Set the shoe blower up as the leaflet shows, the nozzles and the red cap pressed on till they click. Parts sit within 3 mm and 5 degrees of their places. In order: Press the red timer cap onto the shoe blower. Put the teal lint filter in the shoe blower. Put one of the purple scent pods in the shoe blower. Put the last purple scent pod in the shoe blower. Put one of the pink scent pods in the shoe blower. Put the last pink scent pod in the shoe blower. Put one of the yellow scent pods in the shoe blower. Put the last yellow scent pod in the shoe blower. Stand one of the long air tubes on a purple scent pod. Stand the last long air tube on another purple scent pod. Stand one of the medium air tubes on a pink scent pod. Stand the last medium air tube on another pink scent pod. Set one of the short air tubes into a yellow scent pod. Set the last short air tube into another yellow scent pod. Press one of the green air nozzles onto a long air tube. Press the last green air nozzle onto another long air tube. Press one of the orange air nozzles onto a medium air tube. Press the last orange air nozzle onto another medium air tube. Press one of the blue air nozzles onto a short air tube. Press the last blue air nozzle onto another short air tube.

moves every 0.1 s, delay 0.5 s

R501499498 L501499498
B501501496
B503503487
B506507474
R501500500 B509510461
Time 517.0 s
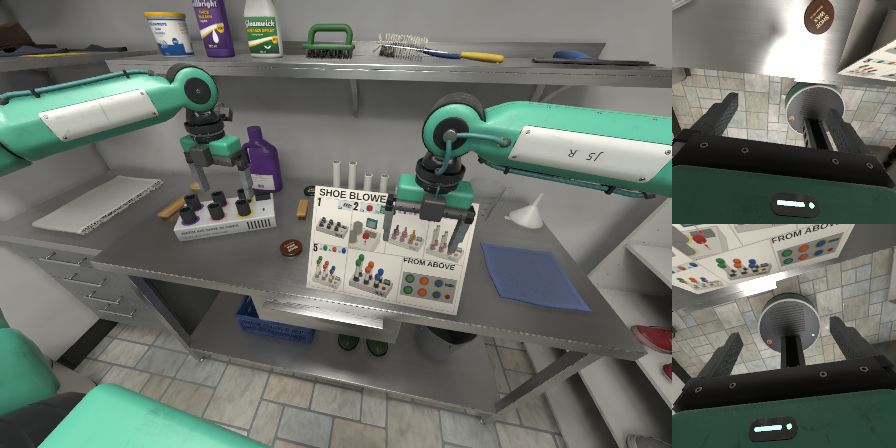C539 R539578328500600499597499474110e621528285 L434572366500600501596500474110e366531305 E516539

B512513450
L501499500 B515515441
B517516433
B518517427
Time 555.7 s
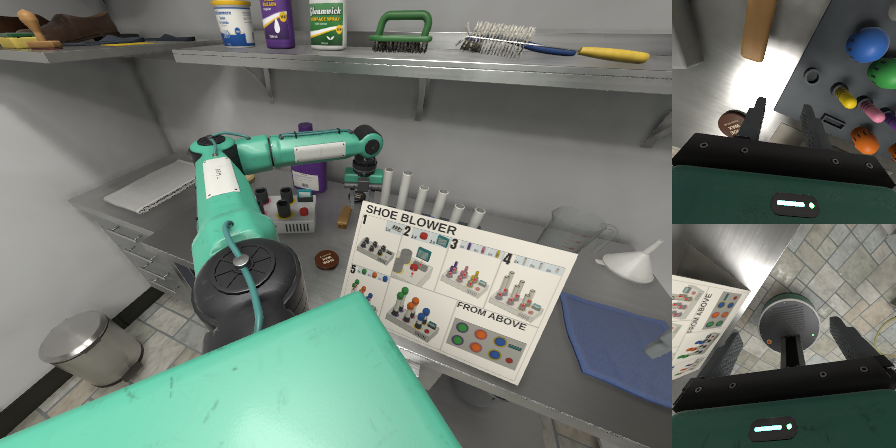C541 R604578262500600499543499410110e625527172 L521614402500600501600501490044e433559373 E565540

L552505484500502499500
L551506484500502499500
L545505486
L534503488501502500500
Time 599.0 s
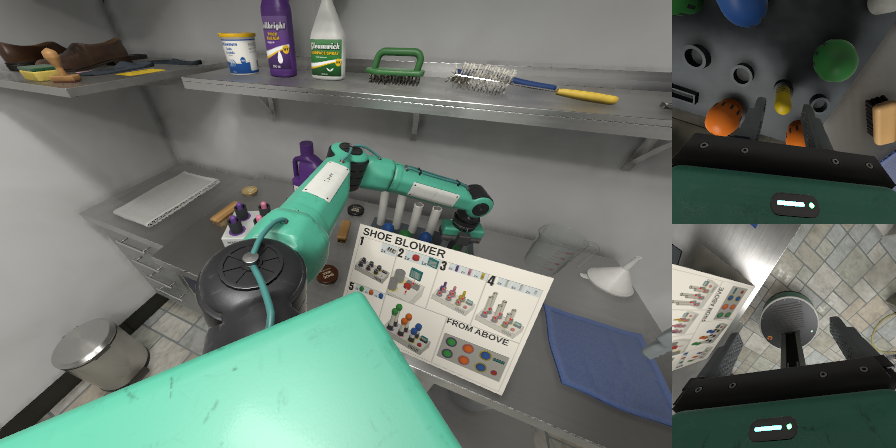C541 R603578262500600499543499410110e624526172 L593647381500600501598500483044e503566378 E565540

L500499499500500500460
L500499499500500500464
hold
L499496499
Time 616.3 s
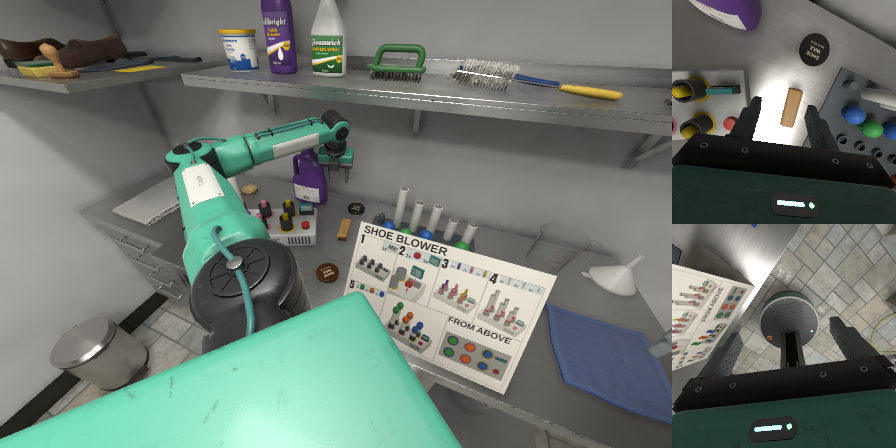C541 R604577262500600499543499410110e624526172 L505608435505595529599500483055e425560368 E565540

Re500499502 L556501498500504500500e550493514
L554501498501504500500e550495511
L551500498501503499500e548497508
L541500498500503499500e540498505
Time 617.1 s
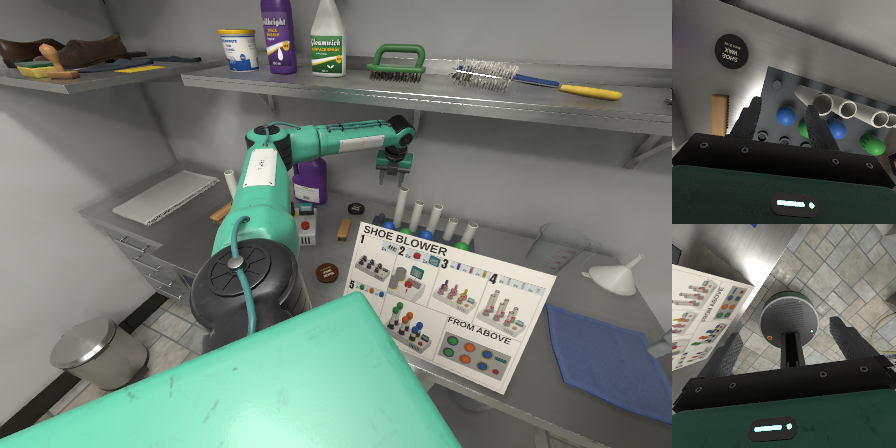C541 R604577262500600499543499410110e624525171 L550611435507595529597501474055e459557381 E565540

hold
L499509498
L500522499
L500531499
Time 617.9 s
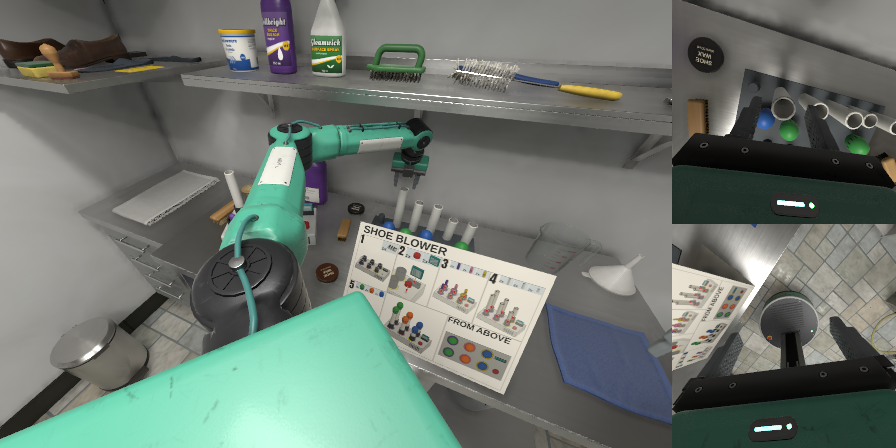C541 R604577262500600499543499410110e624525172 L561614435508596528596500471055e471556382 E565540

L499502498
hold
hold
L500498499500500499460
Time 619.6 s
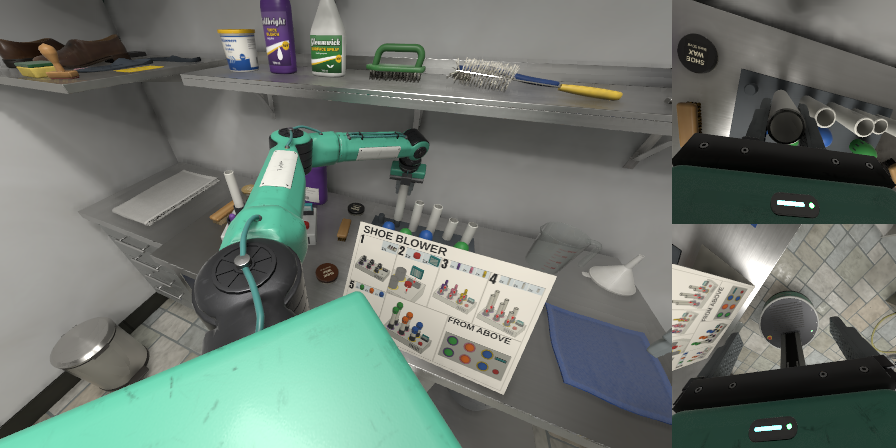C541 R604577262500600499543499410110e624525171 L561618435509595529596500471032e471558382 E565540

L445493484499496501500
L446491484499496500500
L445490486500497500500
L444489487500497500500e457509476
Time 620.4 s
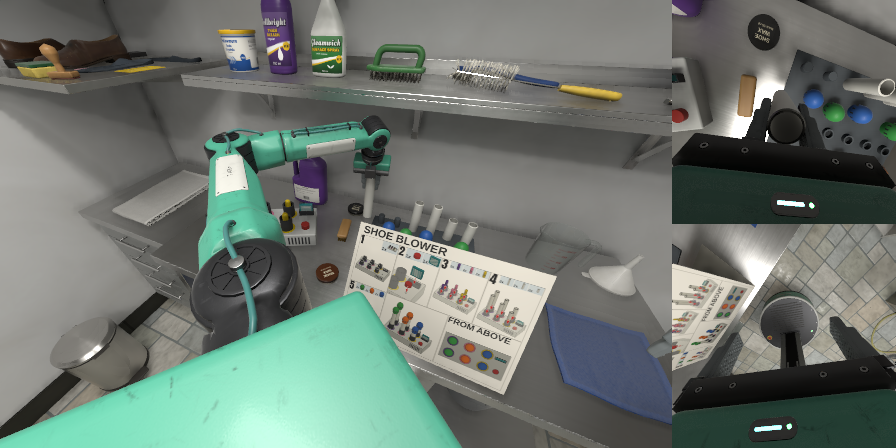C541 R604577262500600499543499410110e624525171 L525608425507595530598500479032e435559373 E565540

L445488491500496500500e468509469
L444489492500497500500e469510467
L444489493500497500500e472509467
L443489494500497500500e476507468
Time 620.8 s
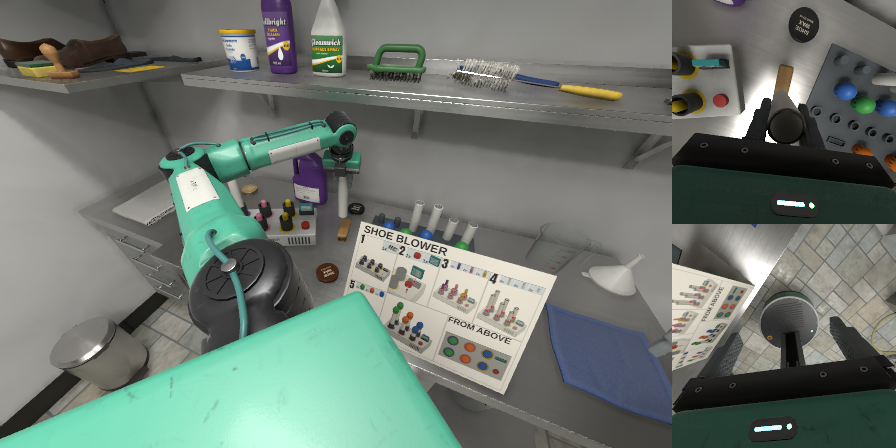C541 R604577262500600499543499410110e624525172 L498603420506595530599499483032e412564358 E565540

L444488495500497500500e479507469
L444489495500496501500e480505469
L444489496500496501500e484503473
L444489497500497500500e486502474
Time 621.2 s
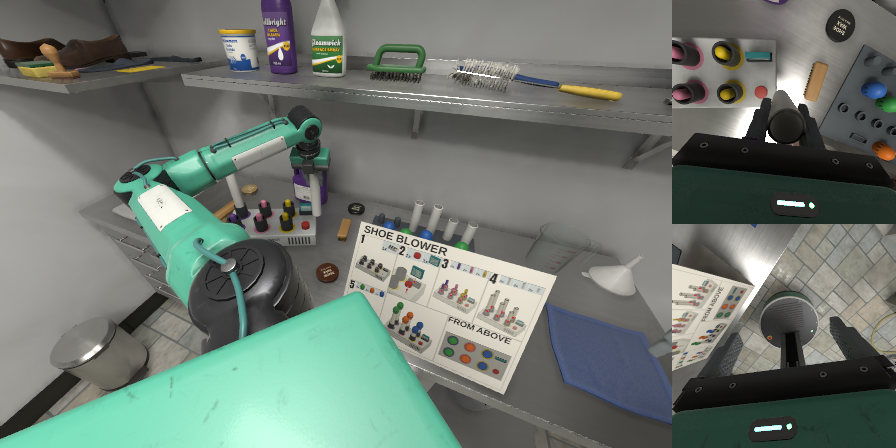C541 R604577262500600499543499410110e624525172 L477599417504595530599499488032e401567348 E565540

L443489498500497500500e487502474
L443492498501497500500e489501476
L443496499501496501500e491501479
L444502500500496501500e493502482
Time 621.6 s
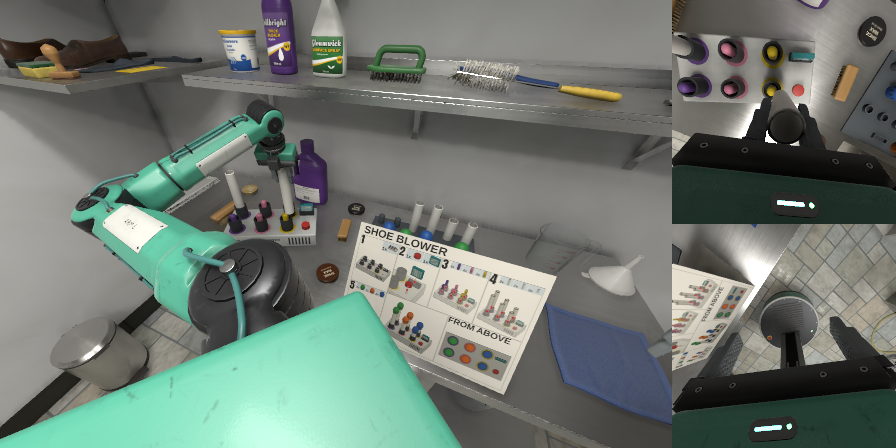C541 R604577262500600499543499410110e624525172 L453596415503595530600500493032e391571333 E565540

L448506501500497500500
L459509500500497500500
L471509499500497501500
L485505499501498501500
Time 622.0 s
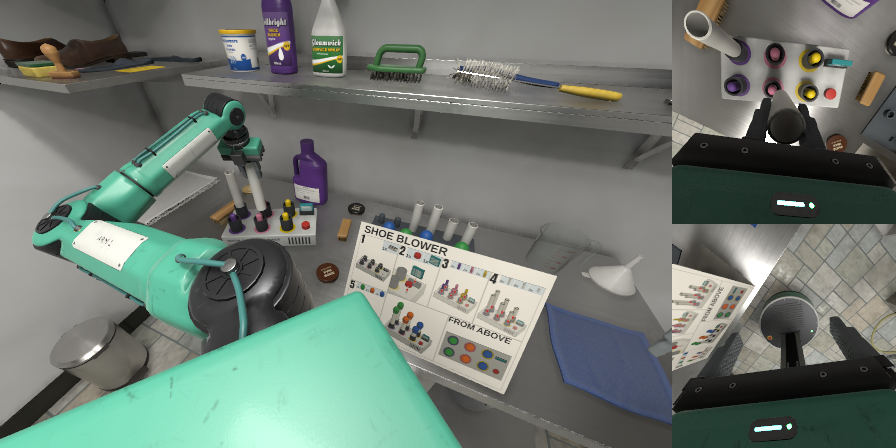C541 R604577262500600499543499410110e624525172 L429592414502595530600499497032e386571322 E565540

L495501499
hold
hold
L500506499
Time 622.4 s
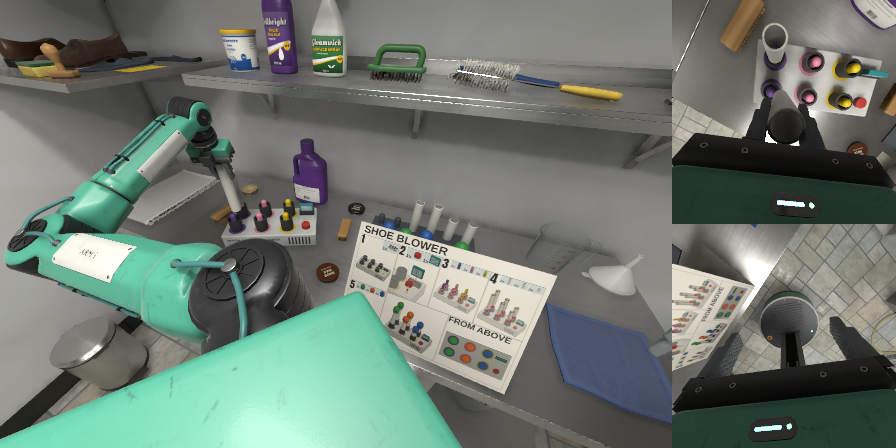C541 R604577263500600499543499410110e625525172 L408594414500596529600499502032e383573314 E565540

L499515500
L499520499
L500521499
L500522498e502512499
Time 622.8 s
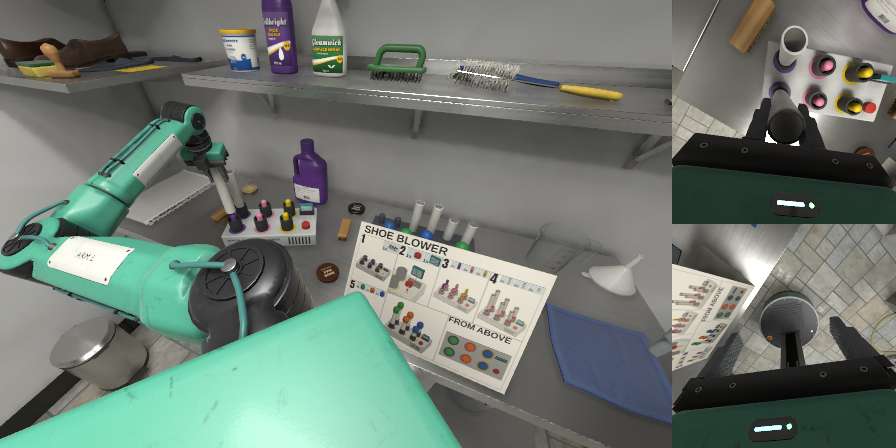C541 R605577263500600499543499410110e625525172 L404596414499595530600500504032e383573313 E565540

L499522498
L499519498
L499514498
L499507498
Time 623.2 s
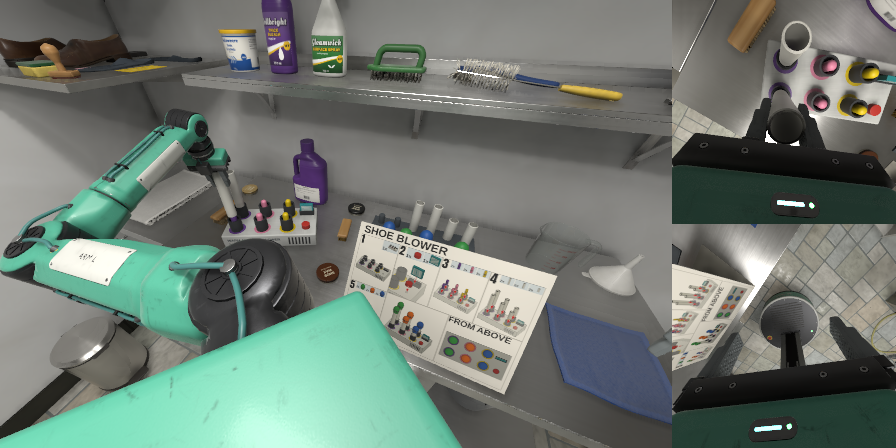C541 R604577263500600499543499410110e625525172 L404602415498595530600500504032e383575312 E565540

hold
L500499499
hold
hold
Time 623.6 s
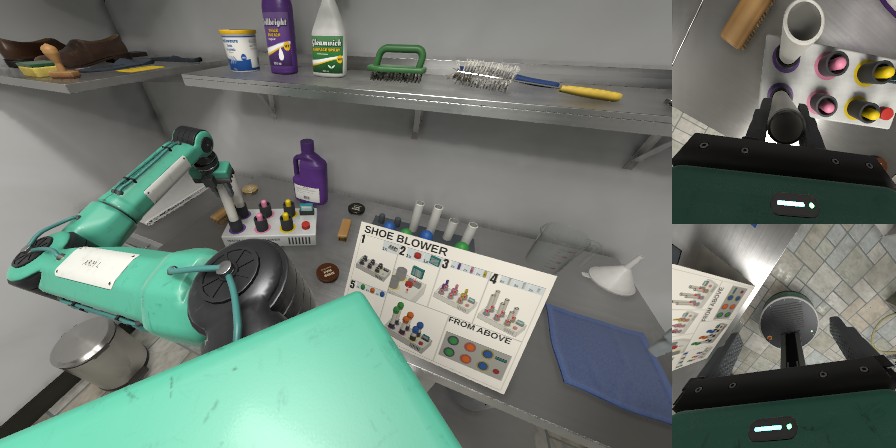C541 R604577263500600499543499410110e625525172 L404612415499595530600500504032e383580310 E565540

hold
L499499498500500500513
hold
hold
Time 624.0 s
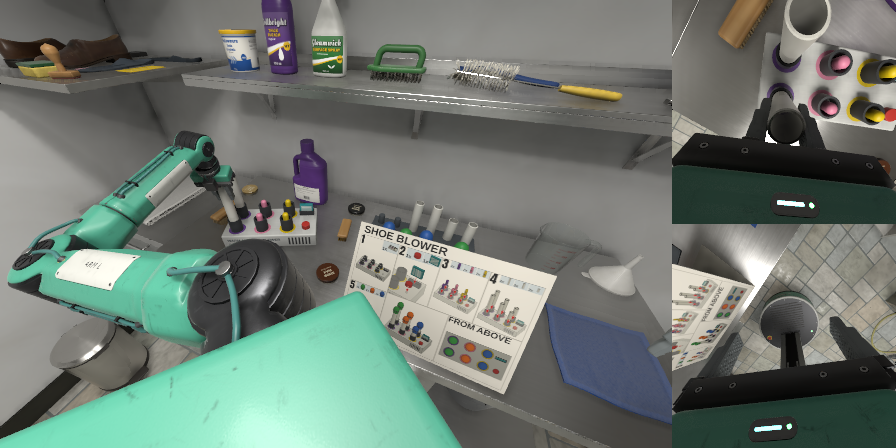C541 R604577263500600499543499410110e625525172 L404614415499595530600500504032e383580310 E565540

hold
L500489499
L500473499
L500459499e500486509
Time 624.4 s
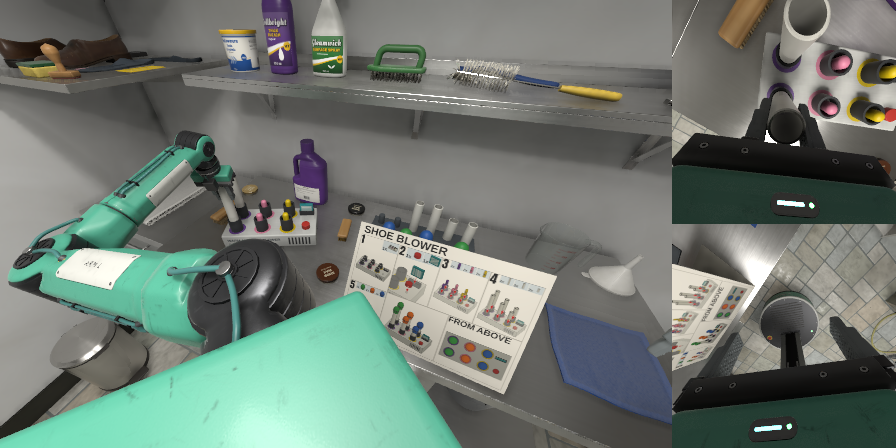C541 R604577263500600499543499410110e625525172 L404614415499595530600500504043e383580310 E565540

L500452498e501484512
L509456499500500500510
L527469501500502500500
L543484502500503500500
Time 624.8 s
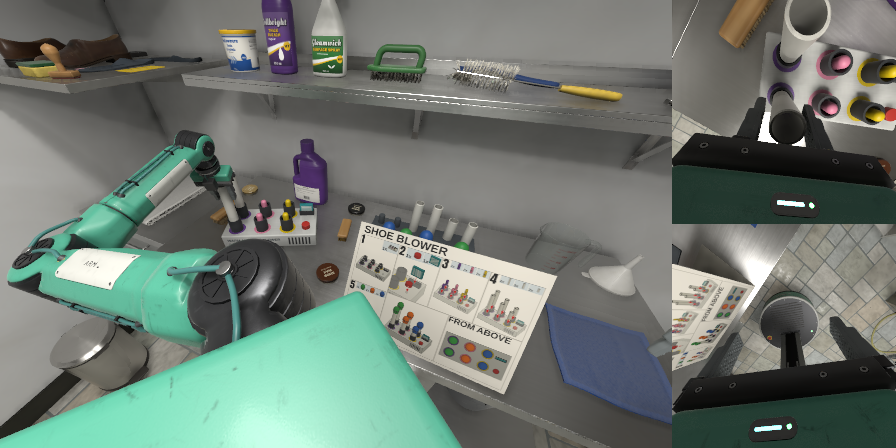C541 R604577263500600499543499410110e625525172 L404612415498595530600500504045e383579310 E565540

L552496503499503500500
L556504503499503499500e510500524
L557508502500503499500e513502527
L556509502500503500500e513501526
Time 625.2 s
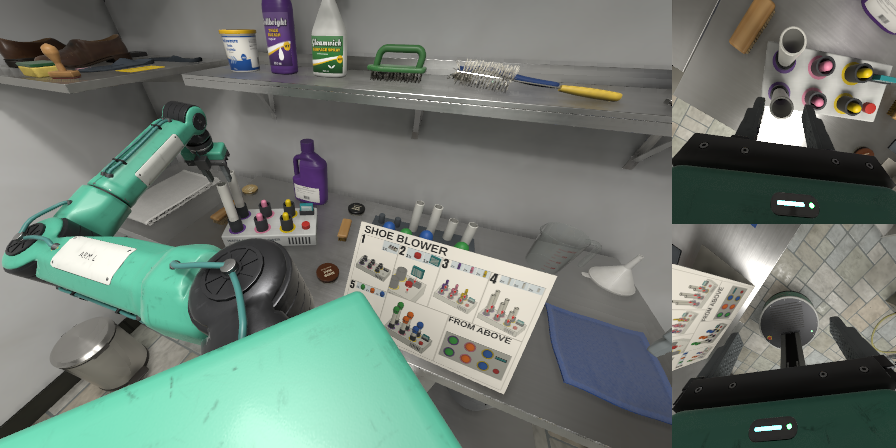C541 R604577263500600499543499410110e625525172 L405594415499595530600500504055e383573314 E565540

L556510502500503500500e515499528
L555510502500503500500e518497531
L556510502500503500500e519494531
L556510503500503499500e522494532
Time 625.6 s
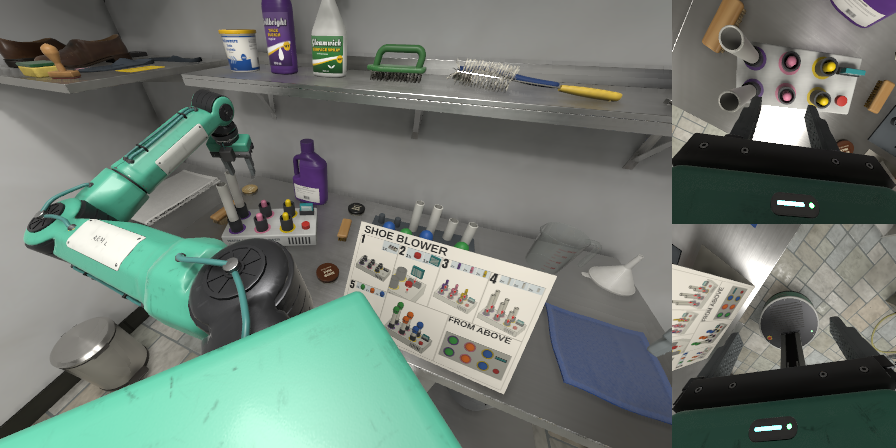C541 R604577263500600499543499410110e624525172 L426591417500596529600500499055e386570323 E565540

L556510503499503499500e525495533
Re501504502 L555510502499503500500e528493532
L555510502500503500500e528492532
L556510502500503499500e533492533
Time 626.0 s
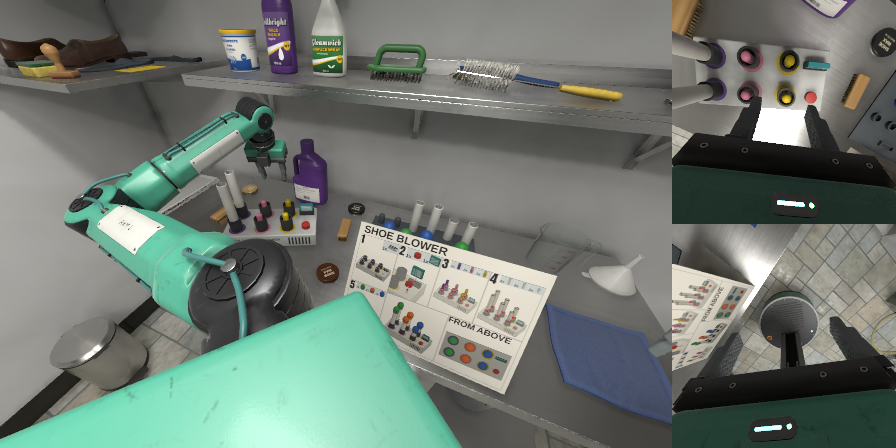C541 R604576262500600499543499410110e624525172 L451596419501596529600501495055e392569335 E565540

L556510502500503499500e535491532
L555510502500503500500e536491530
L555510503500503500500e540491530
L556509503500503499500
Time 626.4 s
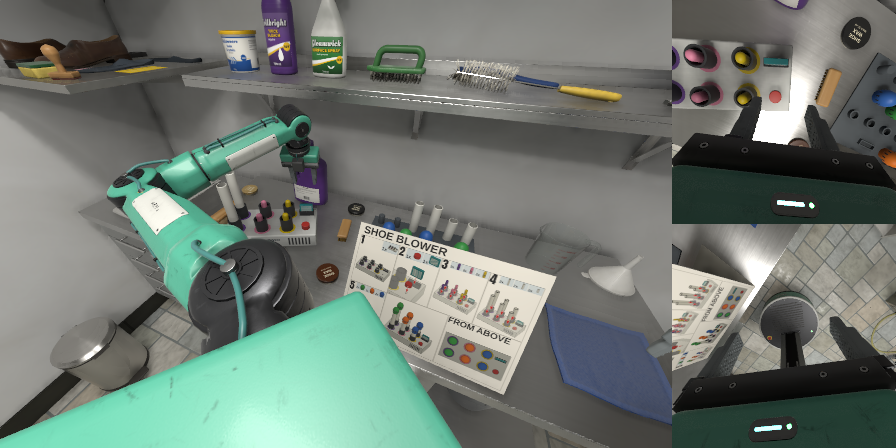C541 R604577262500600499543499410110e625526172 L475601421502596528600501491055e402567349 E565540

L555510502500503499500
L556509502500504500500
L556509503500504500500
L556510503500503500500
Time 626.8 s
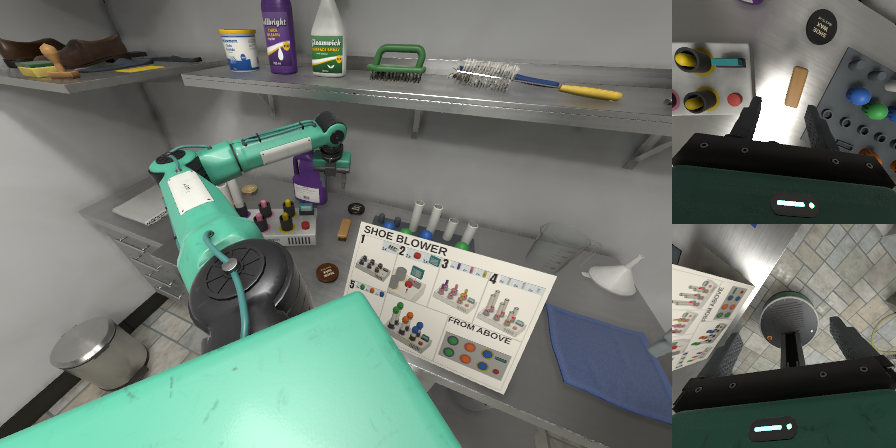C541 R604577262500600499543499410110e624526172 L499606423503596528599500487055e417563362 E565540

L555510503501503499500
L555509502501503499500e554495512
L555509502500503500500e557494510
L555508503500503500500
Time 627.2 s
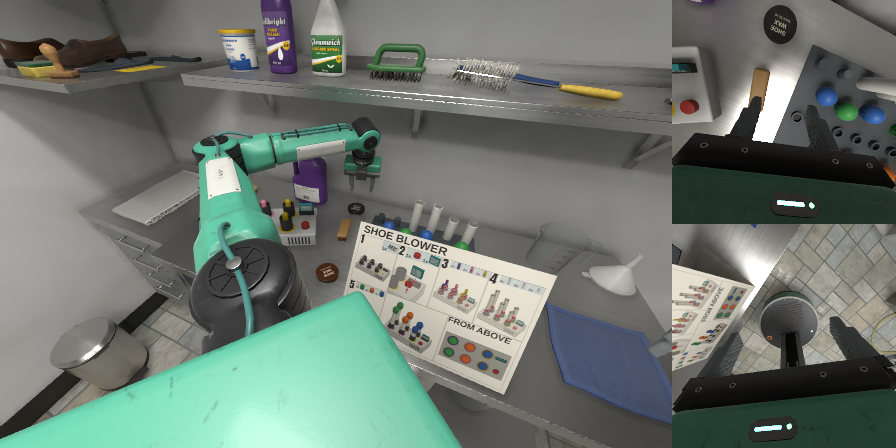C541 R604577262500600499543499410110e624526172 L523610425505596527598500482055e435559373 E565540

L554509503500503499500
L547508502501503499500
L536506501501503500500
L522502500
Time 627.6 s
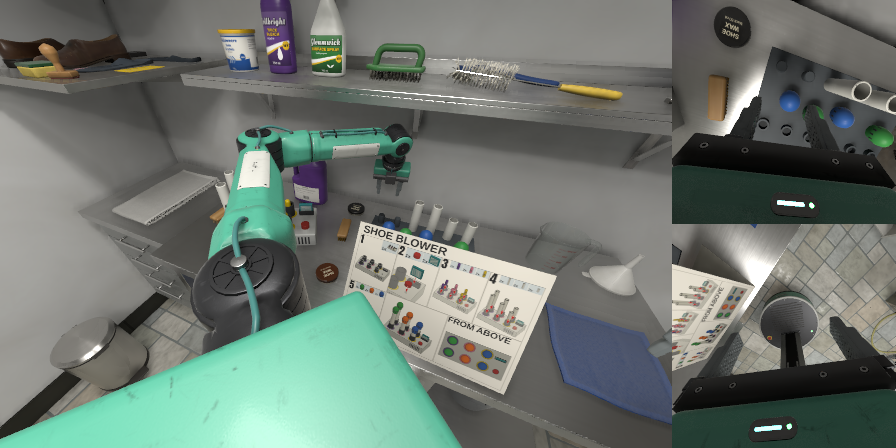C541 R604577262500600499543499410110e624526172 L547616426506596526597500477055e456558380 E565540

L509500499500501499500
hold
hold
hold
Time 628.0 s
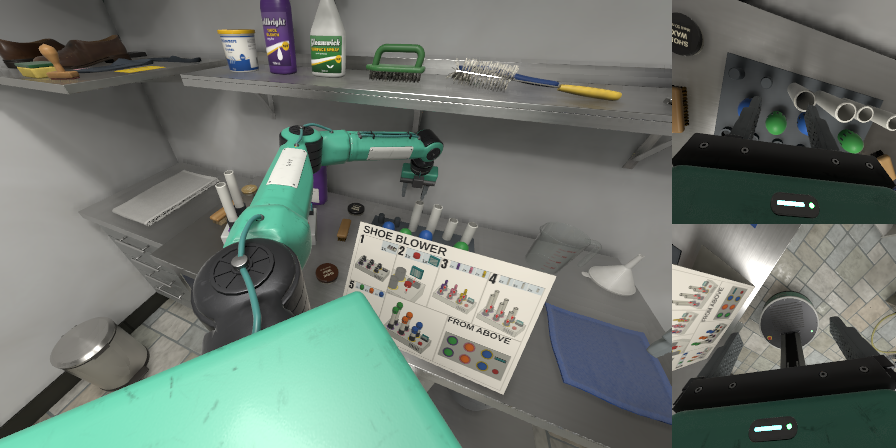C541 R604577262500600499543499410110e624526172 L570620428507596526596500473055e479558382 E565540

L499511499e506503500
L500524498e506507499
L499528498e509508500
L499523499
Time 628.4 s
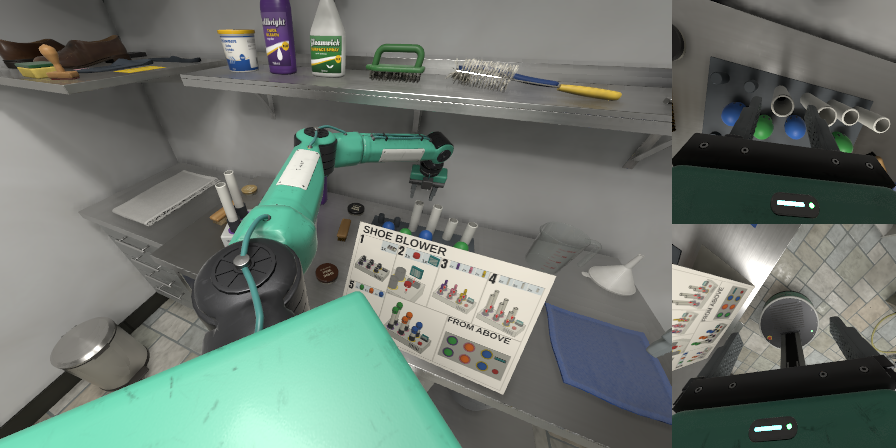C541 R603577262500600499543499410110e624526172 L576621429508596526596500471055e485558382 E565540

L499511499
L499503498
hold
hold
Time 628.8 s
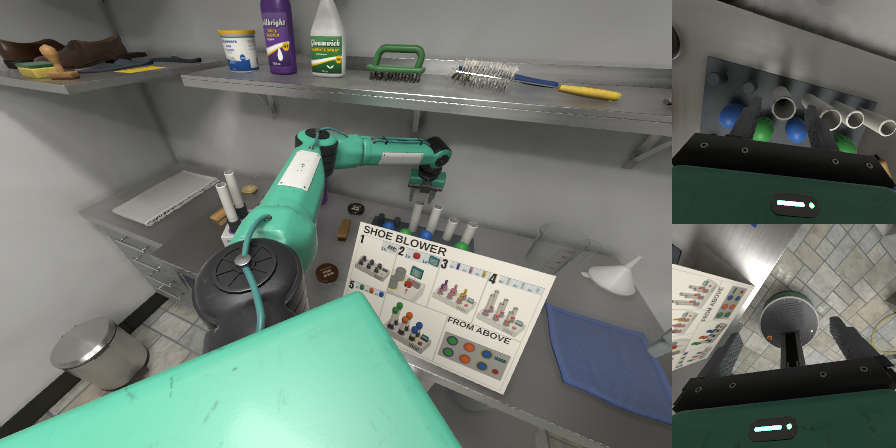C541 R604577262500600499543499410110e624526172 L576626429508596526596500471055e486560382 E565540

L500498498500500500460
L500498499500500500460
L499498499500500500460
hold
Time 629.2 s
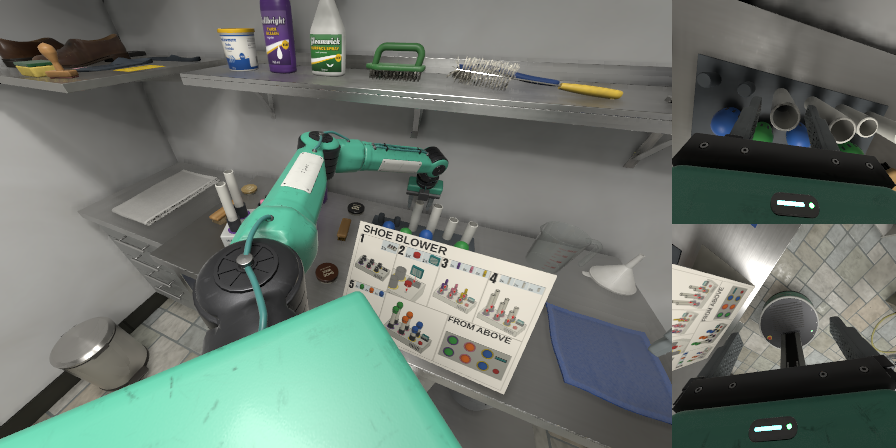C541 R604576262500600499543499410110e624526171 L576632429508596526596500471055e486561382 E565540

L499495498
L500481498
L500465498
L499455499500499500500
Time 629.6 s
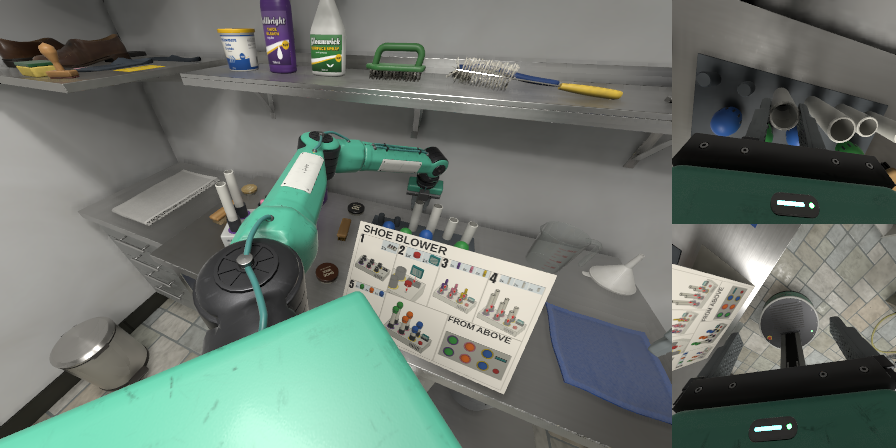C541 R604576262500600499543499410110e624526172 L576632429508596526596500471032e486561382 E565540

L495454499500498500500
L477464500500497500500e482488501
L457477501500497501500
L444489502500497500500
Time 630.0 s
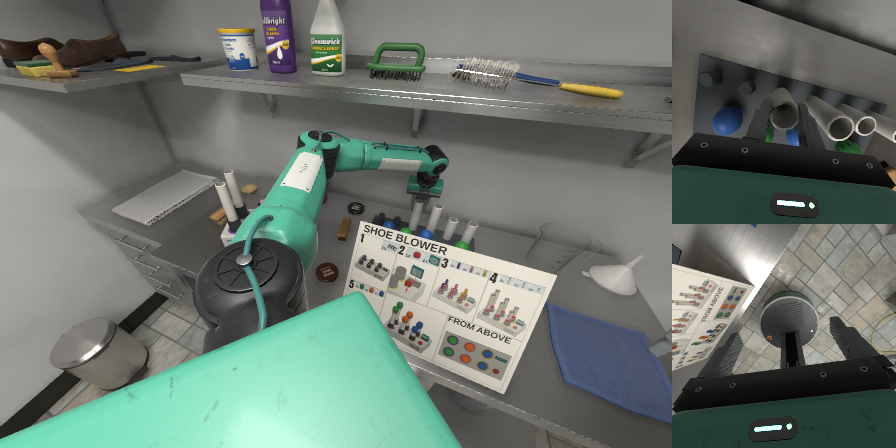C541 R604576262500600499543499410110e624526171 L576630429508596525596500471032e486560382 E565540

L442497502500496500500
L442500502500496500500
L444501501500497501500
L444501501500497501500
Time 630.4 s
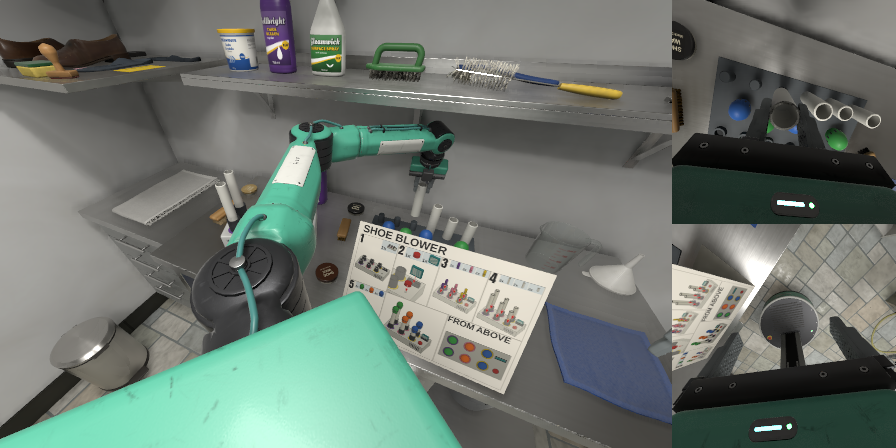C541 R603576262500600499543499410110e623526172 L572613429507596526596500473032e481555382 E565540

L443501501499497500500
L442499502499497500500
L442497502500497500500
L443495502500497500500
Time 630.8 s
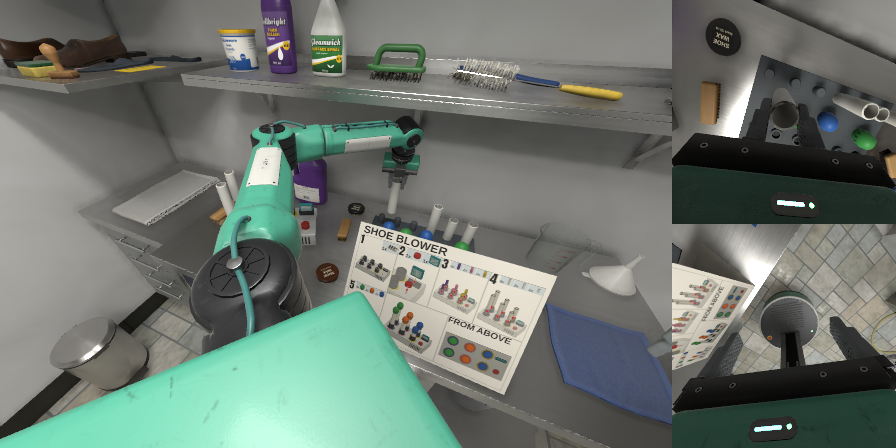C541 R604577262500600499543499410110e624526171 L549611430506596526598500479032e459557381 E565540

Re500500502 L444492501500496500500e464508481
L444489501500496501500e467511480
L445488502500497501500
L444487502500497500500
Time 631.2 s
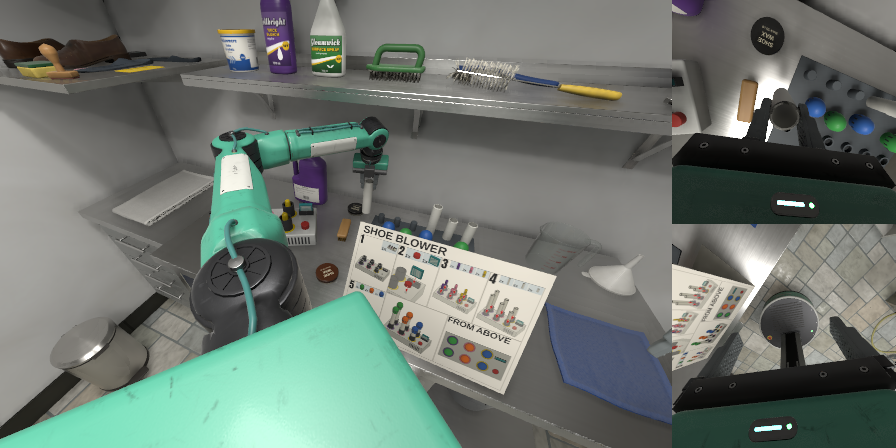C541 R604577262500600499543499410110e624526172 L524612431505596526599500483032e439559375 E565540

L444486502500497500500
L444486502500497500500
L444486502500497501500e478508479
L445486502500496501500
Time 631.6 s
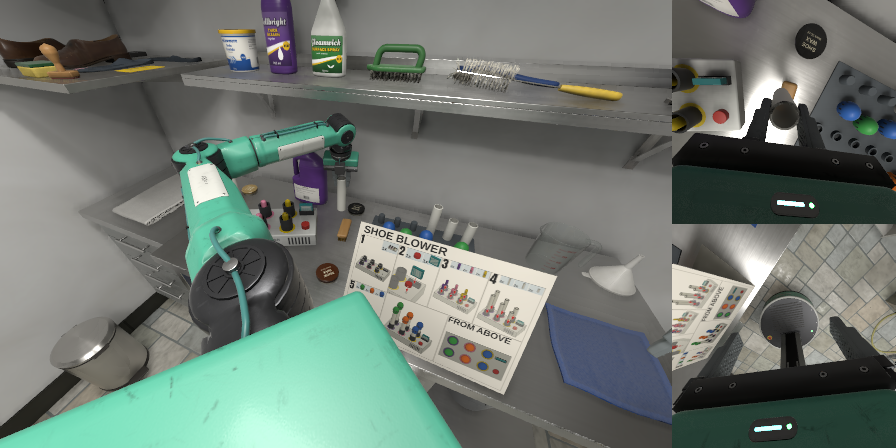C541 R604577262500600499543499410110e624526172 L500609432503596526599500488032e422563366 E565540

L445486502500496500500
L444488502501497500500
L443491502501497500500e485504482
L444495502500497501500e487504483
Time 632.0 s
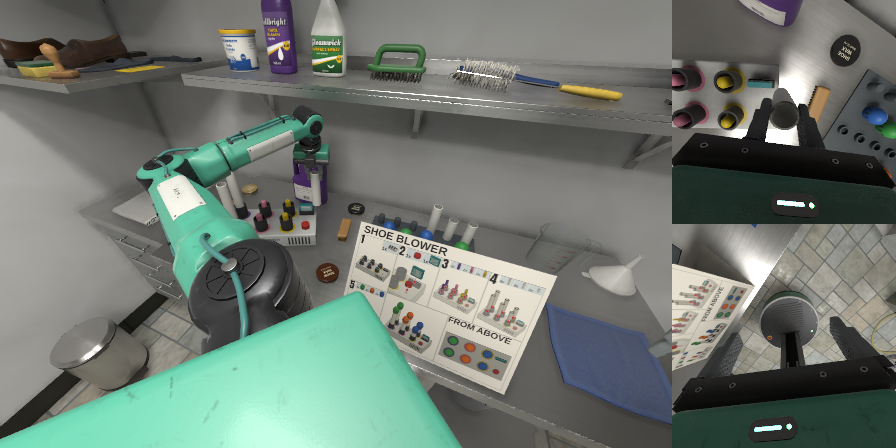C541 R604577262500600499543499410110e624526172 L473603434502597526600500493032e406566353 E565540

L448499501500497501500e489503485
L458502501500496500500
L469503500500496500500
L484502500
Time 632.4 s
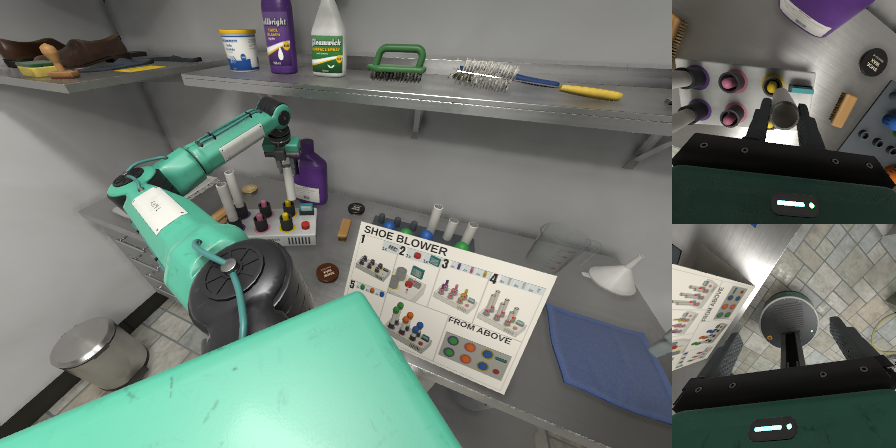C541 R604577262500600499543499410110e624526172 L452599435501596526600500497032e400567346 E565540

L495500499
hold
hold
L499507498501500500500
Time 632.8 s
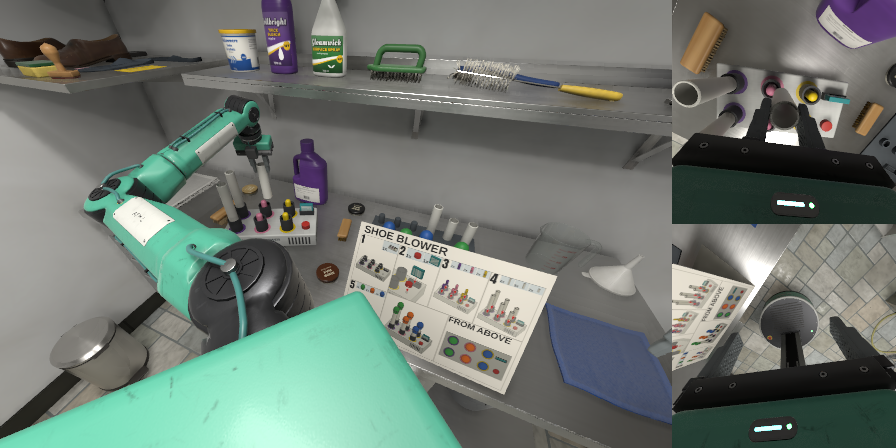C541 R604577262500600499543499410110e625526172 L431599436499597526600500502032e395569339 E565540

L499515498
L499520499
L500521499
L500522499e500508498
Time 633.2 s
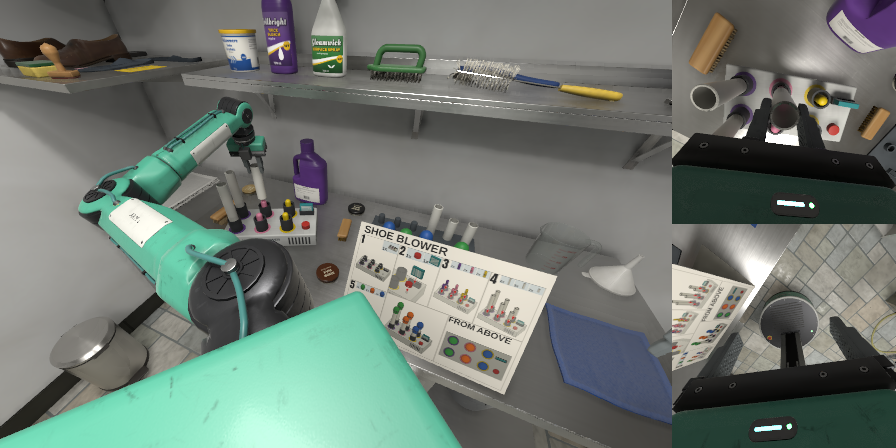C541 R604577262500600499543499410110e625526172 L427600436498597526600500504032e394569338 E565540

L500521498e500509498
L499519498
L499514498
L499507498
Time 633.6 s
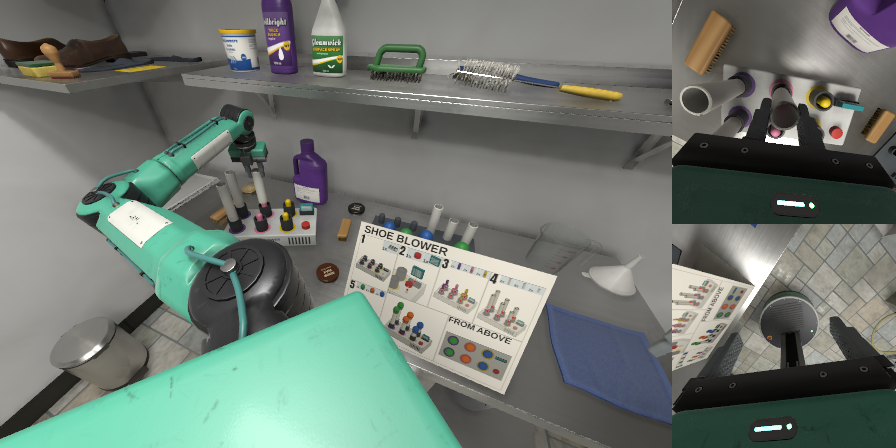C541 R604577262500600499543499410110e625526172 L427606436498596526600501504032e394570337 E565540

hold
hold
hold
L499500499500500500513
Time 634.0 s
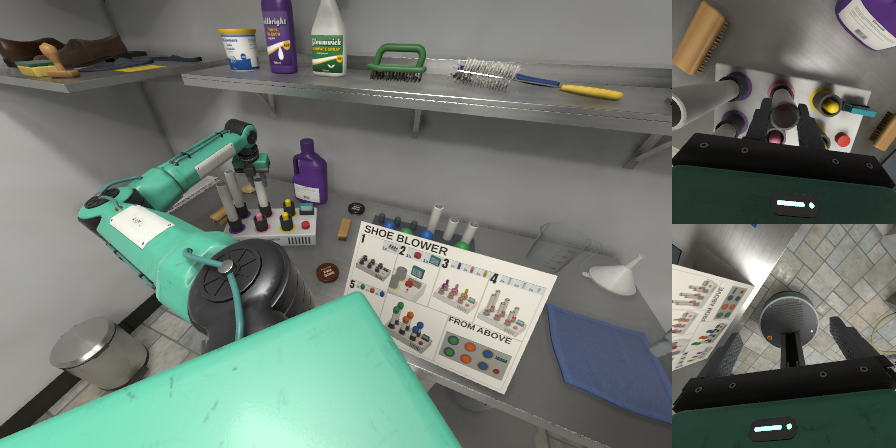C541 R604576262500600499543499410110e625526172 L427615436498596527600501504032e393573336 E565540

hold
hold
L500498498
L500495498
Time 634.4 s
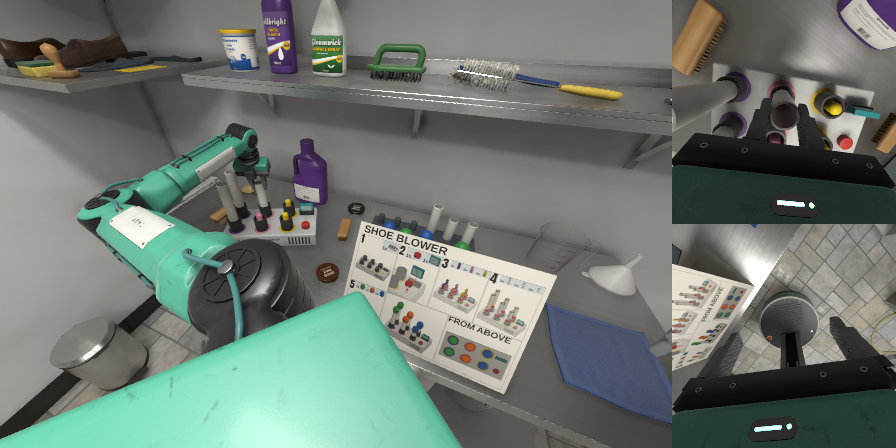C541 R604576262500600499543499410110e625526172 L427617436499596527600500504032e393573336 E565540

L500482498
L502467499
L508462498500501500500
L517466497500503500510e507493512
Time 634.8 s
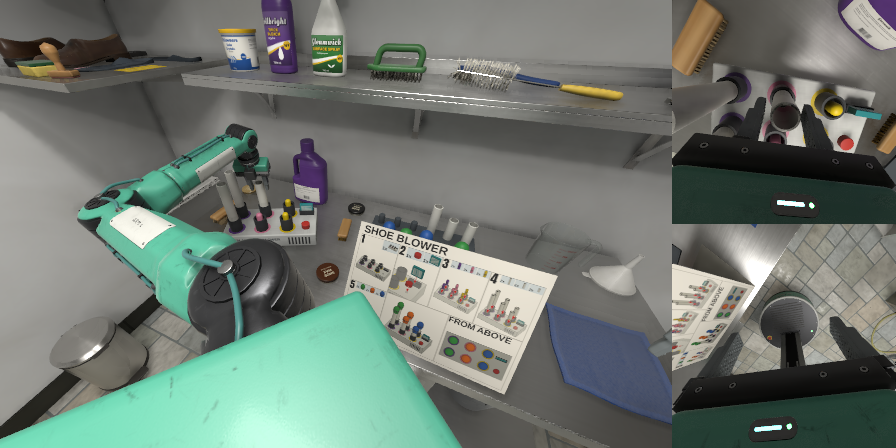C541 R604576262500600499543499410110e625526172 L427617436499596527600500504045e393573336 E565540

L534477496500503500500e510496515
L549489495500503500500e512497517
L555499493500503500500e514498519
L556503493500503500500e515498519
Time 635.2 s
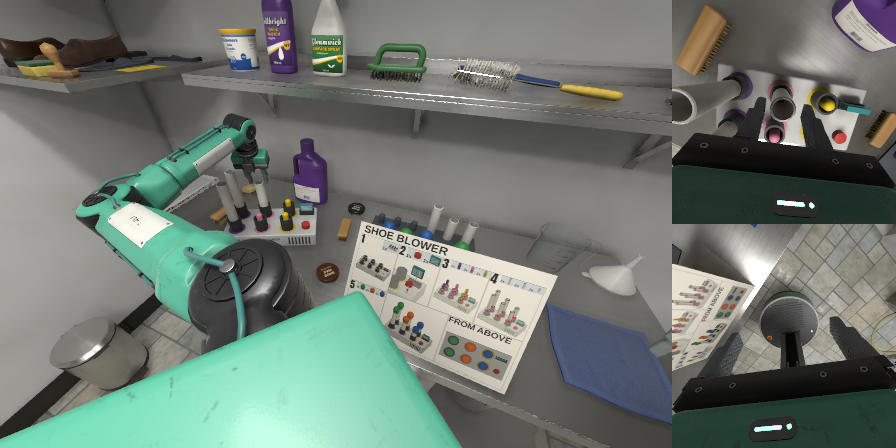C541 R604576262500600499543499410110e625526172 L427608436499596527600500504045e393571336 E565540

L556505493500503499500e518496522
L555506493500503499500e520495523
L554506493500503500500e522494524
L555506493500503500500e525494525
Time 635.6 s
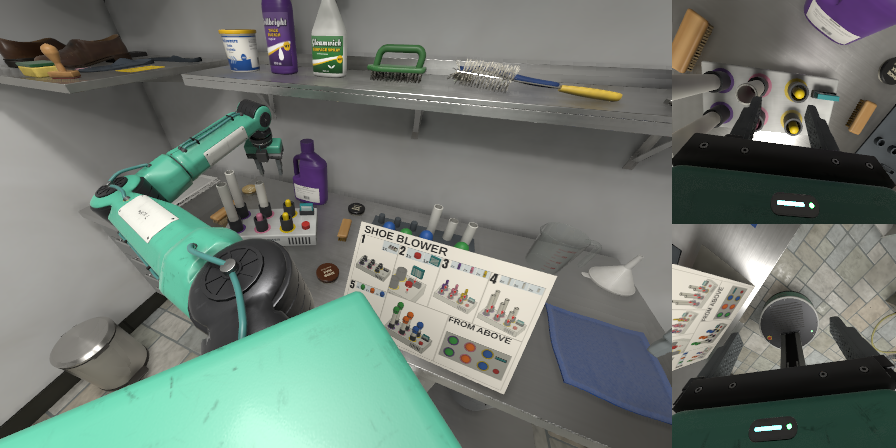C541 R604577262500600499543499410110e625526172 L444601435500596527600501499055e397569342 E565540

L555507493500503500500
L555506494500503499500
L555507493500503499500
L555506493500503500500
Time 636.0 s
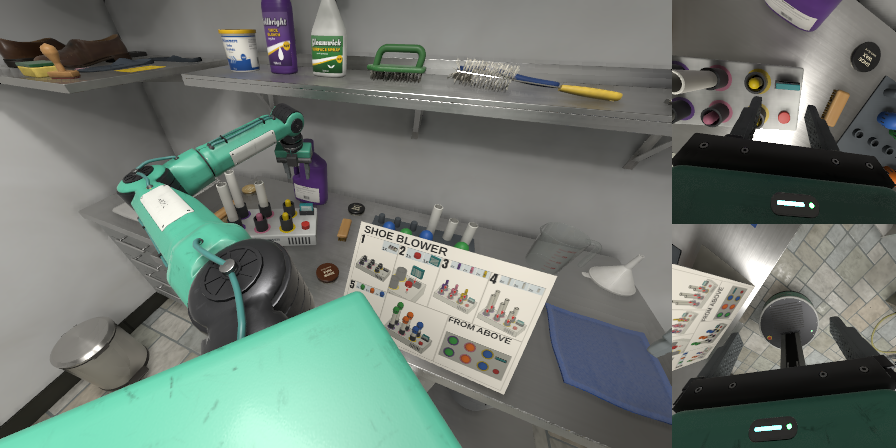C541 R604577262500600499543499410110e625526172 L468604433501596527600500495055e404568350 E565540

L555506493500503500500
L555506493500503499500
L555506493500503499500
L554507493500503500500
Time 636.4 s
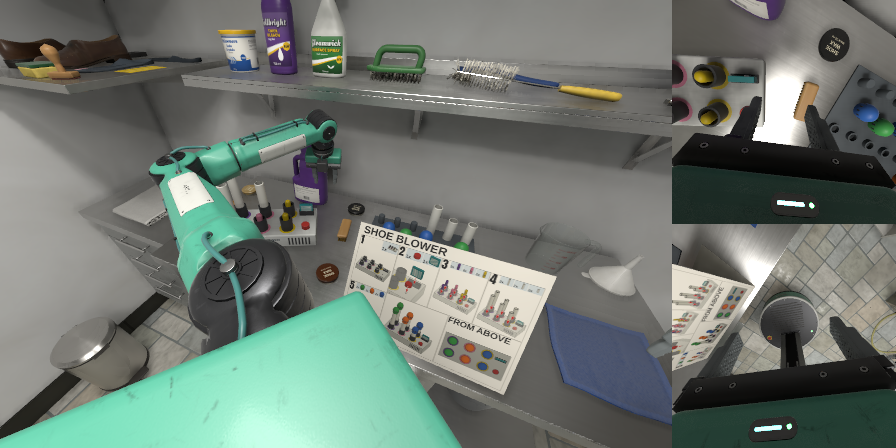C541 R604577262500600499543499410110e624526172 L492607431502596527600500491055e414565360 E565540

L555506493500504500500
L555506494
L555506494501503499500
Re500501501 L555506493501503500500e550494511
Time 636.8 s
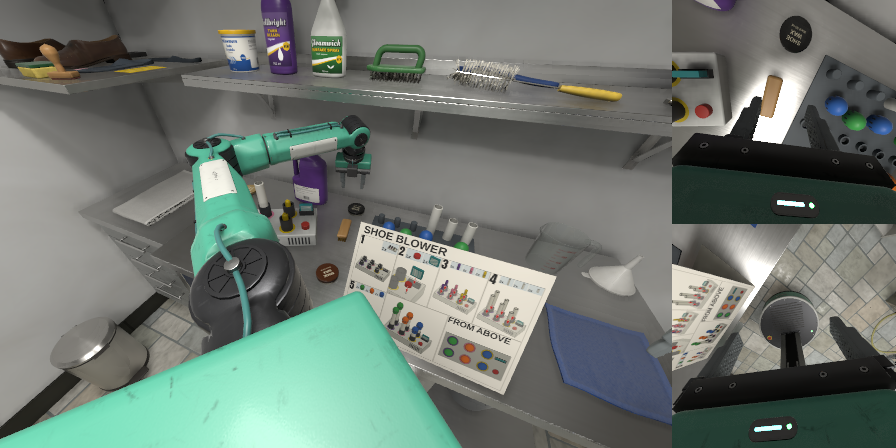C541 R604577262500600499543499410110e624526172 L516610429504596526599500487055e429561370 E565540

L555506493500503500500e554494509
L555505493500503499500e554496506
L554507493500503499500e554498503
L554505494501503500500
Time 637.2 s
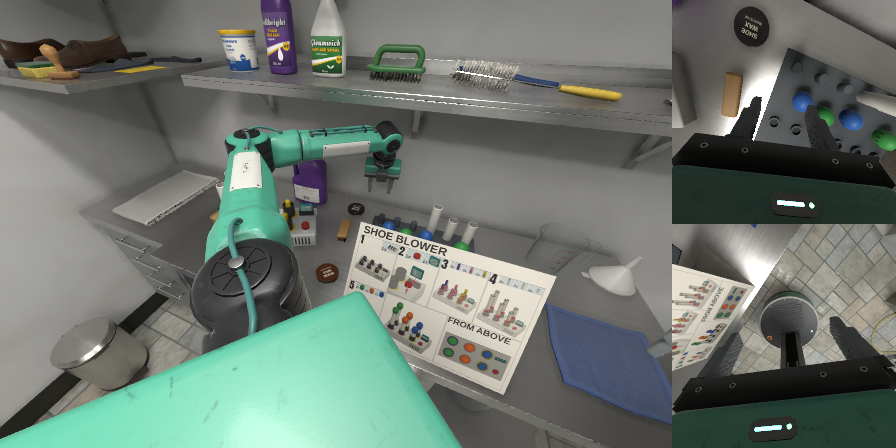C541 R604577262500600499543499410110e624526172 L540614427504596526598500482055e448558378 E565540

L553505494501504500500
L550506494
L541504494500503499500
L529502495500503499500
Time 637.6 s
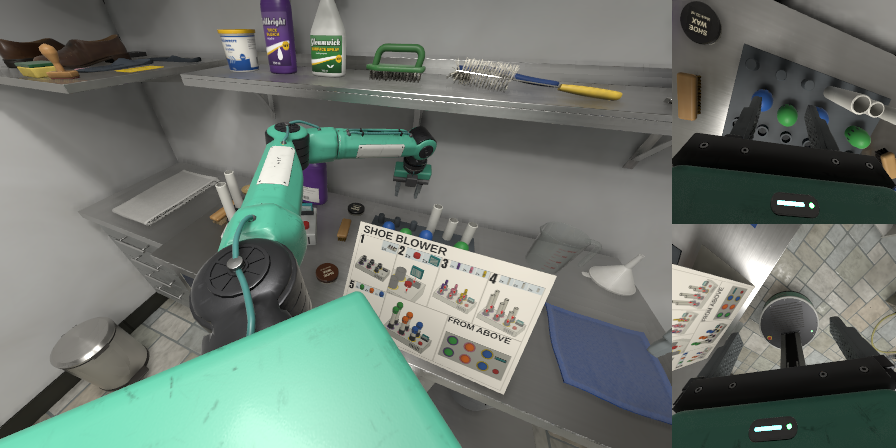C541 R604577262500600499543499410110e624525172 L564617425506596526597500478055e469556382 E565540

L514500497501502499500
L504499498
hold
hold
